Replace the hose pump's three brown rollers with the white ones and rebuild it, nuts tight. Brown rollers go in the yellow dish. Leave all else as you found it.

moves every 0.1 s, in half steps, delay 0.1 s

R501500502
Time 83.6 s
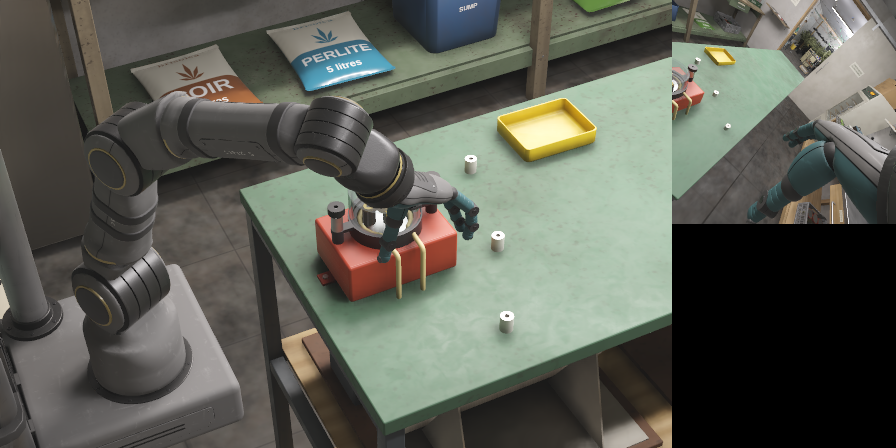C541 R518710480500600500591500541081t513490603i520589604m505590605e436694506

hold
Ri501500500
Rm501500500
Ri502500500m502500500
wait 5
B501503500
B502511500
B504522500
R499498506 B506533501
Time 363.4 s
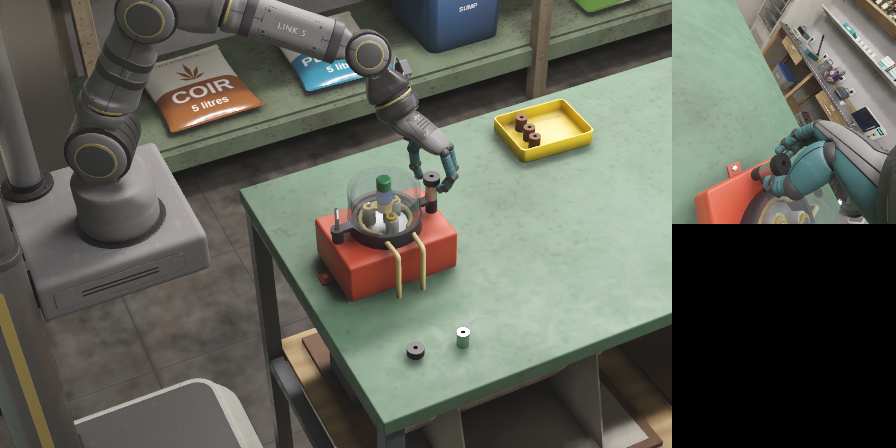C541 R526764576499600501586501449030t513518604i520561606m506561605e427697594

R502498499
Rt500502500i500496500m500497500
Rt500504500i500494500m500495500
Rt500504500i500494500m500495500
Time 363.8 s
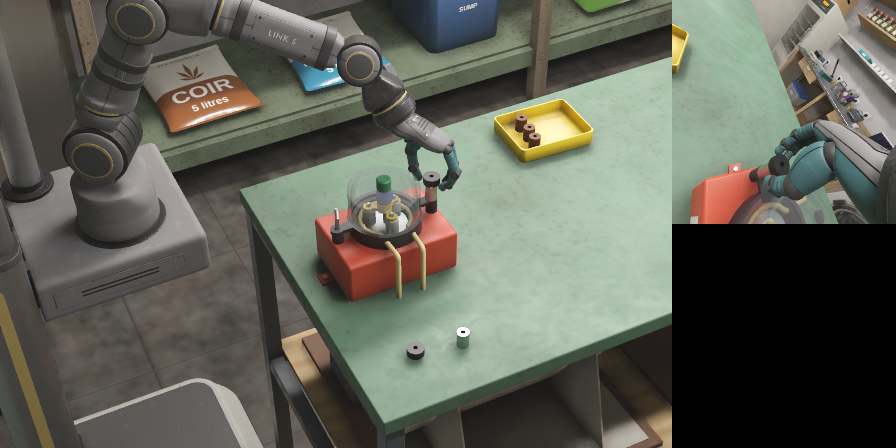C541 R526764576500600500590500457025t513520604i520557606m506558605e426696594

Rt500504500i500494500m500495500
Rt500503500i500499500m500495500
Rt500503499i500496499m500498499
Rt501514496i499491497m499493497
Rt502524491i498486495m499489494
Rt502526490i497486495m499487494
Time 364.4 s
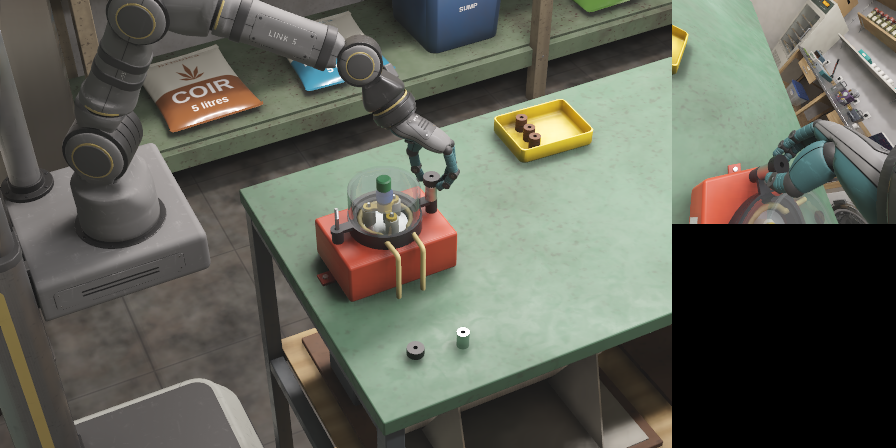C541 R526764576500600500590500457017t514524604i521553605m505555605e426696594

Ri497486495m500486494
R499498498500502500500t502525490
R499500498500516500500
R499500498500530500500
R499498498500542500500
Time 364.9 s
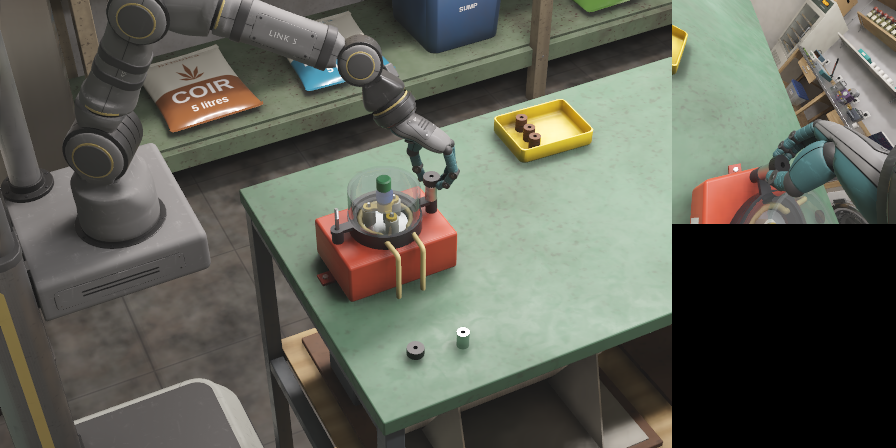C541 R526764576500600500587500451017t513525604i520553605m506555605e427696594

R499498498500548500500
R499498498500550500500
R499500498500550500500
R499500498500550500500
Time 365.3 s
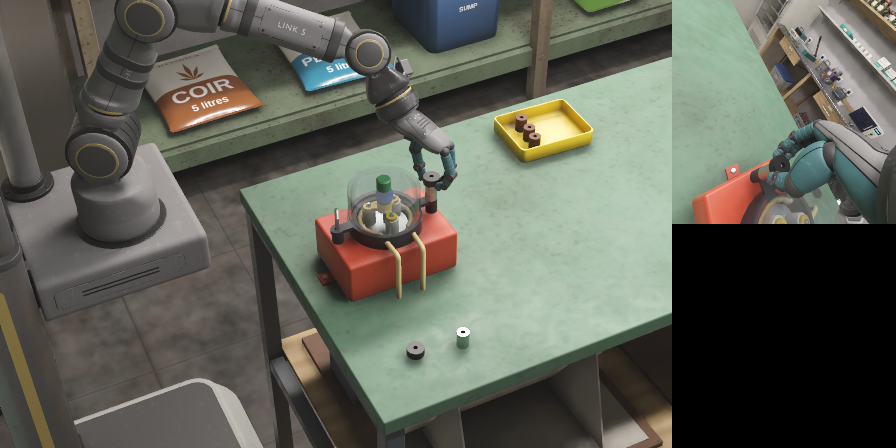C541 R526764576500600500574500433017t511525604i520552605m507555605e430698597

R498500497500552500500
R496500498500552500500t507525490e529516508
R496500498498550501500
R497498500498542501500
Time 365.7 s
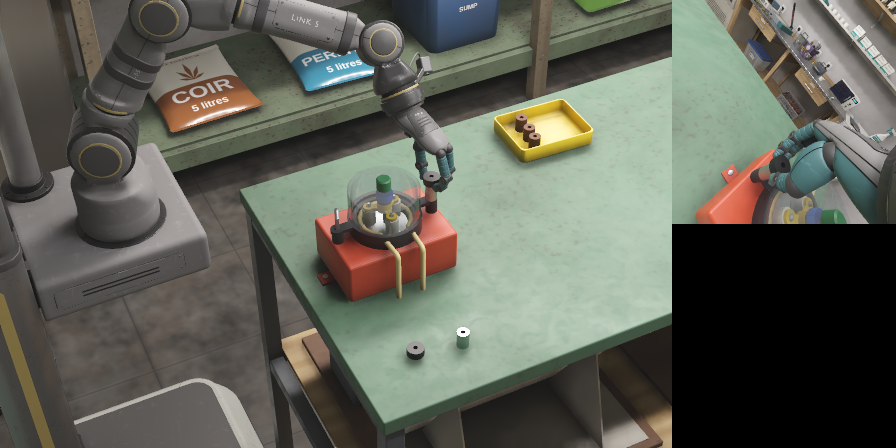C541 R526764576500600500554500416016t509525604i520552605m506556605e434700599

R497498500498532501500t509525490m498485493
R497500500500524500500
R497500500500520500500
R497500500500518500500t510525490
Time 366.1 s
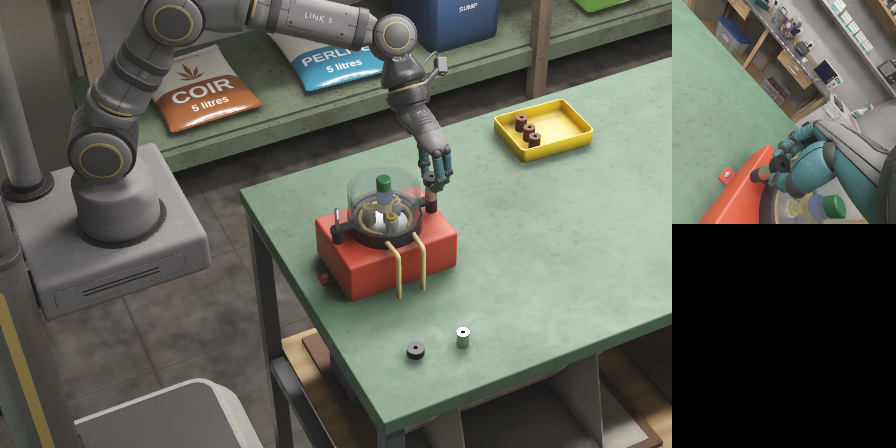C541 R527764576500600500537500407016t509525604i520552605m505555605e437702600

R497498500500518500500
R497498500500518500500
R497500500501518502500
R497500500501518502500
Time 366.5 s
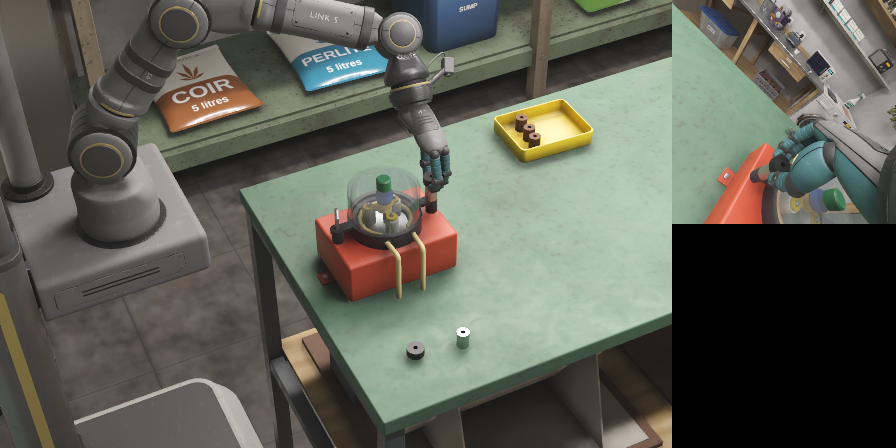C541 R527764576500600500530500405016t511525604i520552605m505555605e439703601

R497500500500518500500t510526489
R497498500500518500500
R497500500500518500500
R497498500500518500500
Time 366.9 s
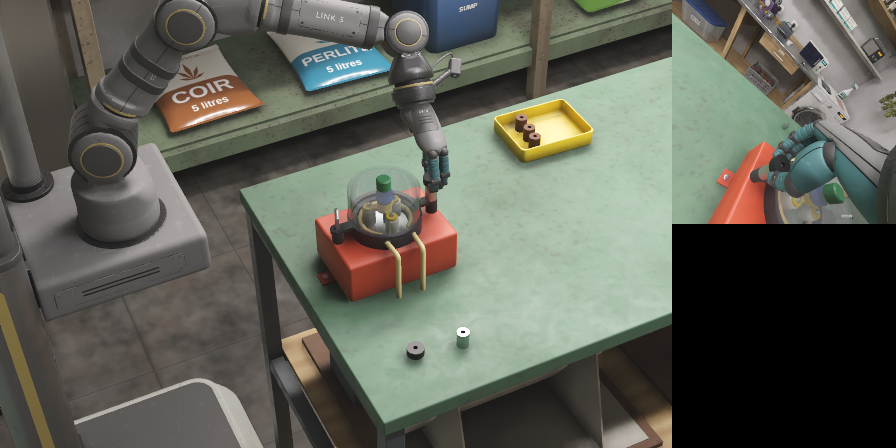C541 R527764576500600500521500402016t512525604i520552605m505555605e441705601

R497500500500518500500
R496500501500518503500
R496500501501518502500
R497498500501518502500
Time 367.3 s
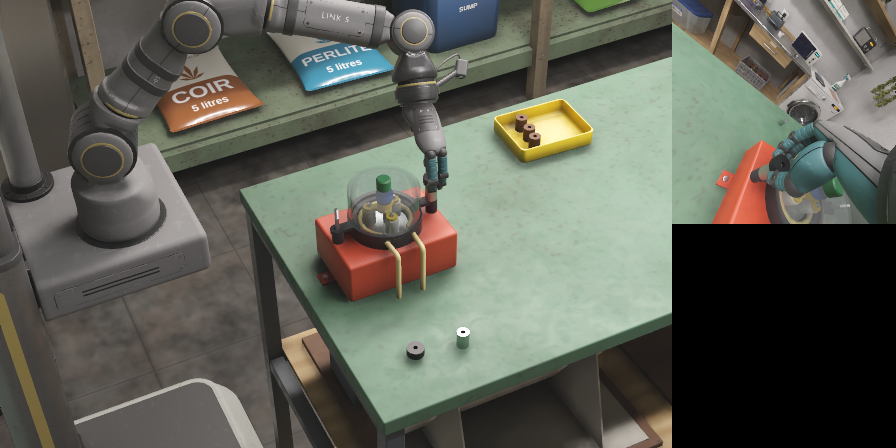C541 R527764576500600500512500401016t512525604i520552605m505555605e443707602

R500498500500500500500
hold
hold
hold
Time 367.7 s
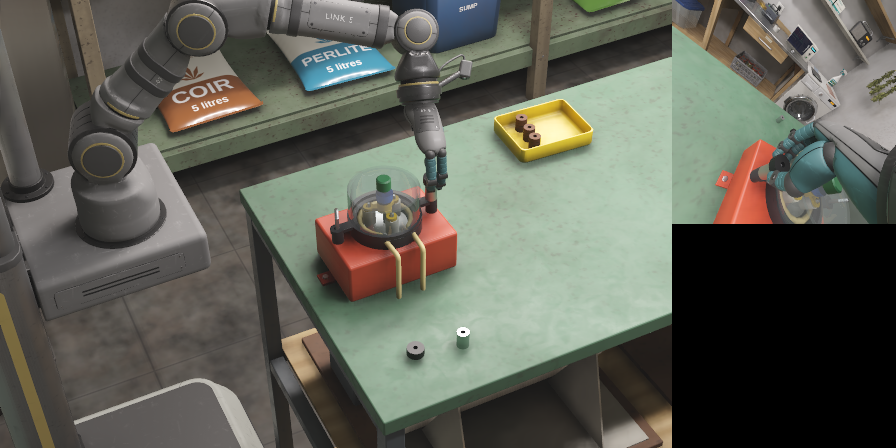C541 R527764576500600500511500401016t513525604i520552605m505555605e443707602

hold
Rt508523491m500487495
Rt504511497i499494498m500494498
Rt499500500i500501500m500501500
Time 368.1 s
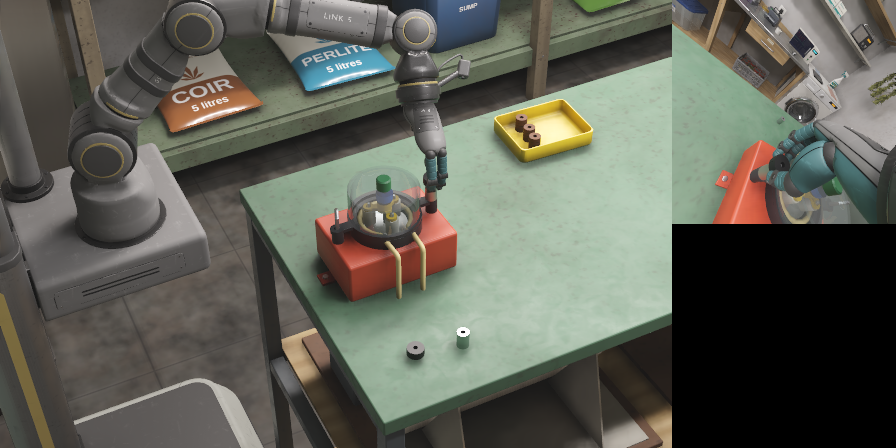C541 R527764576500600500512500401017t513524604i520553605m505555605e443707602

Rt500499500
Rt500499500i500502500m500501500
Rt501498500i500502500m500502500
Rt500496500i500503500m500503500
Rt500495500i499506500m500505500
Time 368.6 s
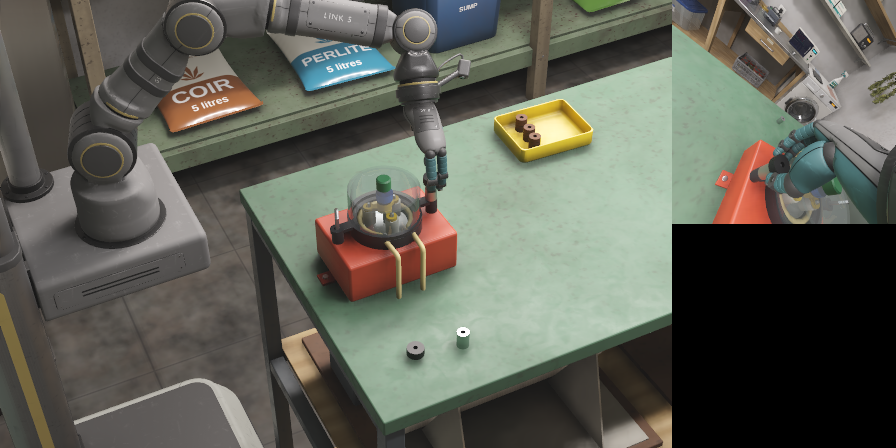C541 R526764576500600500511500401023t513522604i521556606m505558605e443707602

Rt500497500i499504500m500503500
Rm500501500
R500500500500498500500
R500500500500472500500
